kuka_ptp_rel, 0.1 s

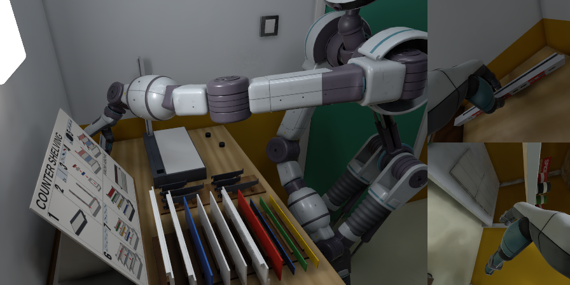R joints 50 0 -122 67 9 -109 108, 235 -2 364, -10 -67 -73, 98 -18 3, 119, tips 21 -14 152, 30 130 154, 6 130 154. L joints 111 2 -99 48 58 -65 63, 991 -74 917, -2 9 -100, -99 -14 1, 17, tips 21 -40 153, 30 -77 155, 6 -78 154. Torso joints 454. Base. Camera 678 1016 1534, -9 -87 -48, -99 12 -3

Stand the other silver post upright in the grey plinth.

R: PTP_REL {A1 -0.07, A2 -0.06, A3 -0.01, A4 -0.17, A5 0.02, A6 0.10, A7 -0.04}
L: PTP_REL {A1 0.65, A2 2.12, A3 1.27, A4 3.30, A5 0.43, A6 0.37, A7 1.56}
L: GRIP(2.1)
